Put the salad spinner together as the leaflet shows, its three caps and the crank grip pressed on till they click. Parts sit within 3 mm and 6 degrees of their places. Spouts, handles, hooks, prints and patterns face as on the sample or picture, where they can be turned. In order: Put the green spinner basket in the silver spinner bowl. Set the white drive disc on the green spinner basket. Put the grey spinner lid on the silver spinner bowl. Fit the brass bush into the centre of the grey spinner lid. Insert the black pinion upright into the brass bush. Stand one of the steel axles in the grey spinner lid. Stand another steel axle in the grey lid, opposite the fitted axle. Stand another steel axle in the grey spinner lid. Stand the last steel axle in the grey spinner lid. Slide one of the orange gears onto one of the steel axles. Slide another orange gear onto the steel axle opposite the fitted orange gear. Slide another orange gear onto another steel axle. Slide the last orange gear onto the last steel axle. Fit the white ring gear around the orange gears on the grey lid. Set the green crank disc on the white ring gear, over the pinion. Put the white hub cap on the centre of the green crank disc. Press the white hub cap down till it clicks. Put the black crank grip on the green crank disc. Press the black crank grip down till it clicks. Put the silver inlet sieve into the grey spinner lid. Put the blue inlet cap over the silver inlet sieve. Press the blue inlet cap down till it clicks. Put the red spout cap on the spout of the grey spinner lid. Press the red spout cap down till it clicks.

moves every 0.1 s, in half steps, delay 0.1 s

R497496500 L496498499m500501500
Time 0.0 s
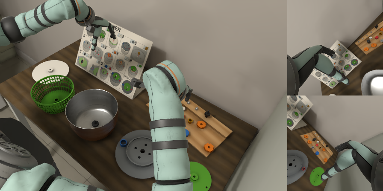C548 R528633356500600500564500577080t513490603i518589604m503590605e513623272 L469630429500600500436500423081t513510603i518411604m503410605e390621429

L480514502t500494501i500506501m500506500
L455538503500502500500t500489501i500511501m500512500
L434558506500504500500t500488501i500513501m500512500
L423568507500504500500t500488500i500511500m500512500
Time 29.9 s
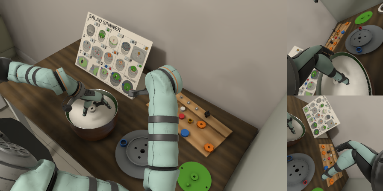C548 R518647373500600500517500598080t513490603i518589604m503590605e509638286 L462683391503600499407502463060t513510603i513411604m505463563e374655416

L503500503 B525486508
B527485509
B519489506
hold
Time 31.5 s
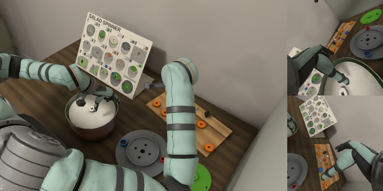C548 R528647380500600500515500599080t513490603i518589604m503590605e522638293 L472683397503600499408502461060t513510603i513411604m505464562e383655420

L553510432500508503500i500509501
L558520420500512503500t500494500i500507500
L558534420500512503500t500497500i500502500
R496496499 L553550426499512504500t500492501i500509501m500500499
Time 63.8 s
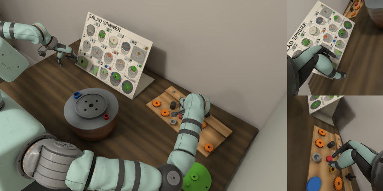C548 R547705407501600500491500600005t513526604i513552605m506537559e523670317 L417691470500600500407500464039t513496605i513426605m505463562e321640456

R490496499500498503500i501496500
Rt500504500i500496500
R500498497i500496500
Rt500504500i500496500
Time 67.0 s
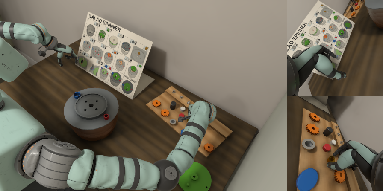C548 R560717408500600500505500600014t513521604i513559605m505537562e522674322 L417691471500600500407500464039t513496605i513426605m505463562e321640456

Rt500504500i500496500
Rt500504500i500496500
Rt500501500i500499500
Rt500501499i500498499m500500499
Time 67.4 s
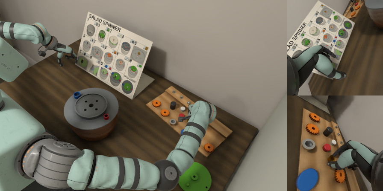C548 R560717408500600500505500600009t513524605i513556605m505537562e522674322 L417691470500600500407500464039t513496605i513426605m505463562e321640456

Rt500503499i500496499m500500498
Rt500504499
hold
Rm500500499
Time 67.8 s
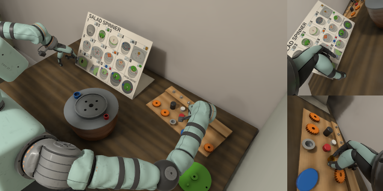C548 R560717408500600500505500600009t513524604i513555605m505537560e522674322 L417691470500600500407500464039t513496605i513426605m505463562e321640456

hold
hold
R498494499
R498490499
R498486499
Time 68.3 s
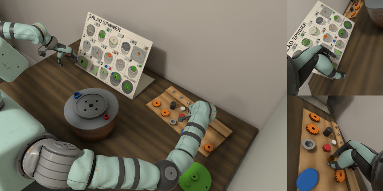C548 R560717408500600500505500600009t513525604i513555605m505537559e522674322 L417691470500600500407500464039t513496605i513426605m505463562e321640456

R498484499
R497482497
R497482497
hold
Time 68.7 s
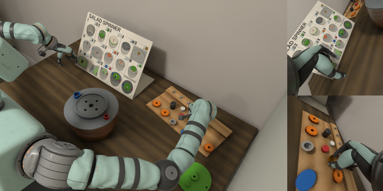C548 R560714408500600500505500600009t513525604i513555605m505537559e522673322 L417691470500600500407500464039t513496605i513426605m505463562e321640456

hold
hold
R498496499
R497492497
R486476498500494500500
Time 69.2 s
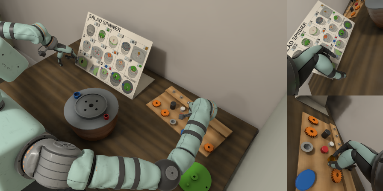C548 R560713408500600500505500600009t513525604i513555605m505537559e523672322 L417691470500600500407500464039t513496605i513426605m505463562e321640456

R470458498500488500500
R443452496500482500500
R416456494500478500500
R403460493500476503500
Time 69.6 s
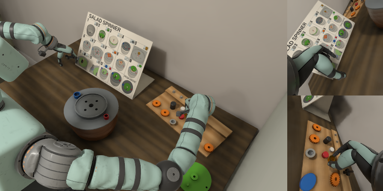C548 R553706407501600500497500600009t513525604i513555605m505537559e524670319 L417691470500600500407500464039t513496605i513426605m505463562e321640456

R402460495500476503500
R403460493499476502500
R403460493499474502500
R402460495500474503500
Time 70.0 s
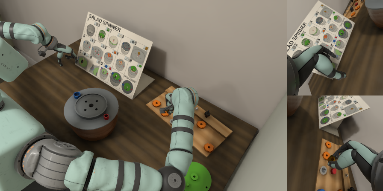C548 R532697406501600500479500598009t513525604i513555605m505537559e524667314 L417691470500600500407500464039t513496605i513426605m505463562e321640456

R400460493500476503500
R400458493499476502500
R403460493499476502500
R402460495502474501500
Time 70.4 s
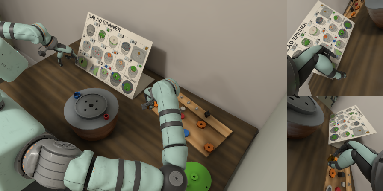C548 R510689405501600500461501592009t513525604i513555605m505537559e525663314 L417691470500600500407500464039t513496605i513426605m505463562e321640456

R402462495502474501500
R400466493500474503500
R397468494499474502500
R397474494499476502500
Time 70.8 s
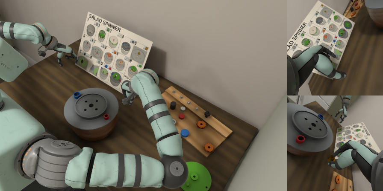C548 R492682404501600500446500584009t513525604i513555605m505537559e526660320 L417691471500600500407500464039t513496605i513426605m505463562e321640456

R397480494500478503500
R395488494500476503500e488508566
R399496495500476503500e483514569
R423510495500480500500e483520554
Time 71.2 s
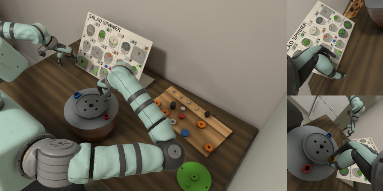C548 R466678403501600500430500572009t513525604i513555605m505537559e525659333 L416691471500600500407500464039t513496605i513426605m505463562e321640456

R451520495500482500500e485524532
R477516496
hold
hold
